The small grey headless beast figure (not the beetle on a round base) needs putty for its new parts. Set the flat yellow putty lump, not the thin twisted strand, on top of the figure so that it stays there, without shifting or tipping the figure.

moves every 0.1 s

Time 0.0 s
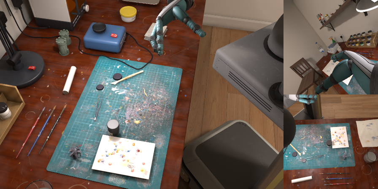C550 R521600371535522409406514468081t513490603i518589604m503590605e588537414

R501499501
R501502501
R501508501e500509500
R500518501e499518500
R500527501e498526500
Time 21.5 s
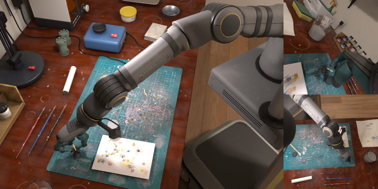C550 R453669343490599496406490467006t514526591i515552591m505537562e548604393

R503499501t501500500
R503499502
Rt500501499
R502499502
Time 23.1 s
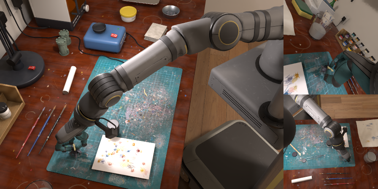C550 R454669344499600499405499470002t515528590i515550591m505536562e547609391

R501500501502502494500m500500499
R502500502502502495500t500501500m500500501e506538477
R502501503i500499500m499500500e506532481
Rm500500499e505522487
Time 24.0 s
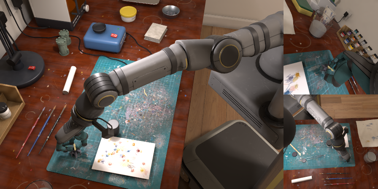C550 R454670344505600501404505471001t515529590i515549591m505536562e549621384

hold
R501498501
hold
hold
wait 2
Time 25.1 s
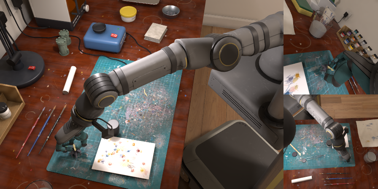C550 R454669344505600501404505471001t515529590i515549591m505536562e549619385

hold
hold
hold
hold
R501500501e499496503
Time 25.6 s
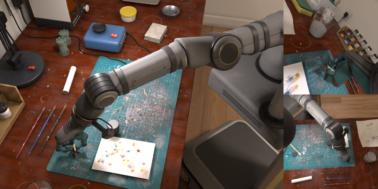C550 R454669344505600501404505471001t515529590i515549591m505536562e549619385

R501501501e498493505
R501501502e498494505
Re499496503
hold
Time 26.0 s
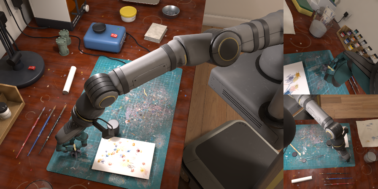C550 R455670344505600501404505471001t515529590i515549591m505536562e548617386

hold
Ri500500501
Rt500500501
Rt500497501i500503501
R502500501i499504501
R503500501t500496501i499504500
Ri499503500
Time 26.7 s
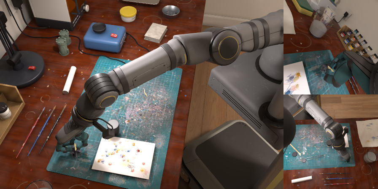C550 R455670344505600501404505471004t515528590i515552592m505536562e548616387

Rt500496501i500501500
Ri500499500
hold
hold
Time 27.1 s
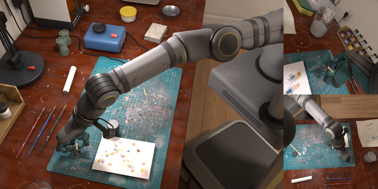C550 R455670344505600501404505471006t514526590i515553592m505536562e548615388

Rt500499501
R501500501500500501500t500501500i500498499m500500499
R500499500499500503500m500500498
R499499500499500504500
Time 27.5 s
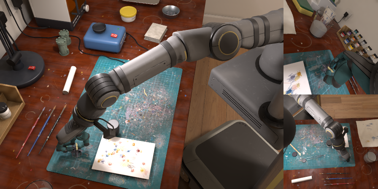C550 R455670344504600501404504471005t514526590i515552591m505536561e548613388

R499499500498500505500m500500498
R499499500498500505500t500500501i500501501m500500502
R499499501498500505500m500500502
Ri500501500
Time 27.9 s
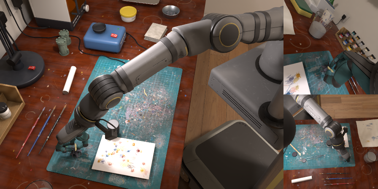C550 R454670344499600500404499472005t514527590i515552592m505536561e548609391

hold
hold
hold
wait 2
Re503498494
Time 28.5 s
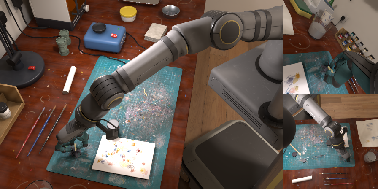C550 R454670344497600499404497471005t514527591i515552591m505536562e548608391

hold
Re504497488
Rt500502500i500498500
R500497500499500502500t500501500i500499500e505493490
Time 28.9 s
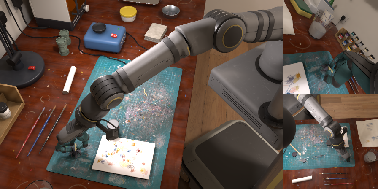C550 R454670344497600499404497471005t514527591i515552591m505536562e549607388

R501496501499501504500t500502499m500500499e504488494
R501496501499502504500t500503500i500497500m500500501
R501497501499503502500t500501499i500499499m500500499
R501499501500503500500i500499500
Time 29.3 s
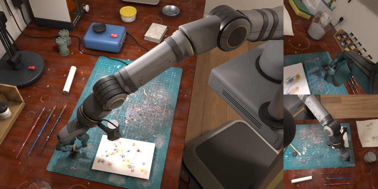C550 R454669344494600498404494473001t514530590i515550591m505536562e550603387

R500499501500503498500t500499500m500500501
R500500501501503496500t501500500i500499500m500501500
R500500500502503494500m500500499
R500501500502503493500t500501500m500500498
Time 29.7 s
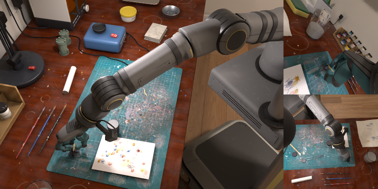C550 R454669344497600499403497476002t515529590i515550591m505537561e550606386

R501501501502502493500i500499500m500500501
R501501503501502494500
R503500504501501496500m500501500
Ri500499500e501525496
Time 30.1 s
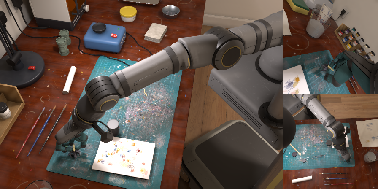C550 R454670344504600501402504478000t515530590i515549591m505537561e549617384

Rt500501500m500500498e501516498
Re501515498
Re501514498
Ri500499500m500500499e501514498
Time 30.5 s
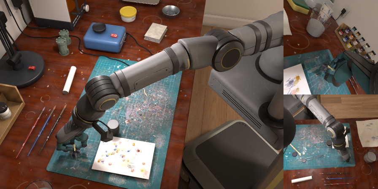C550 R455670344505600501402505478000t515530590i515548591m505537560e549618384

Re501514498
Re501515498
Rt500501500e501515498
Re501515498
